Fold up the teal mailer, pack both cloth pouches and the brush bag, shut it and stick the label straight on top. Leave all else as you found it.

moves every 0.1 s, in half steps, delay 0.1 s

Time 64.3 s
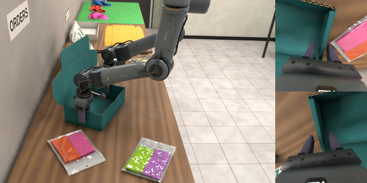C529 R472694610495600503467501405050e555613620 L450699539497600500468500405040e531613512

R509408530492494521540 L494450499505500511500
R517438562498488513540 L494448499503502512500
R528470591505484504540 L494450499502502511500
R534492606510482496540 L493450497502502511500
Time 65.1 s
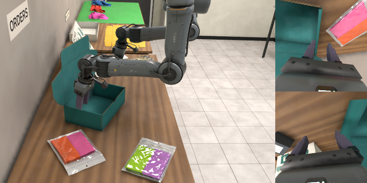C529 R482678640487599501487500401090e576609622 L448679536483598504464497407040e543614506

R533514604503480486500 L493494455494516501539
R534514606503480486500 L495496454492516502500
R535514603503480486500 L497498453492516502500
R535514603504480488500 L497502453493516500500
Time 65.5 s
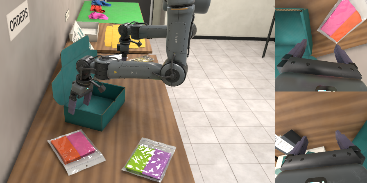C529 R490681663497600502503502400094e571611621 L447677526480598501453492412094e544613502

R534512606504480488500 L500506458493516500500
R534512606504480488500 L506512464493516497500
R535514603503480486500 L511518468494514494500
R536514605505480485500 L513524476495514491500
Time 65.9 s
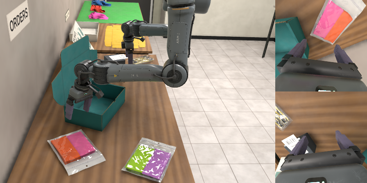C529 R499684689507600505521504402094e565613629 L447678516482598498442487420094e545613500

R534512606506480487500 L516528481495514491500
R536512605503480486500 L517530482496514490500
R535514603503480486500 L519532481496514490500
R533514604504480488500 L516534483495514491500
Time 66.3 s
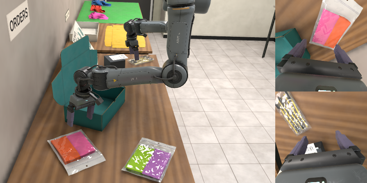C529 R506687709516598509534503406094e561612644 L450684512487599496433489426094e544613498

R533516604504478488500 L517536482495514491500
R533526599503478489500 L515538486497516495500
R531536596502480492500 L513540490498516497500
R529538585501482494500 L509536492497512499500
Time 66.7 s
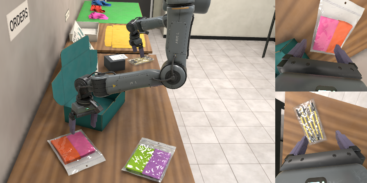C529 R515692735524596515551501414094e558608661 L454693508492600494424490436094e543613495

R524532570502486496500 L504528495498510501500
R514520538501492497500 L502516496
R505508511 L501506497500502500500
L500500500
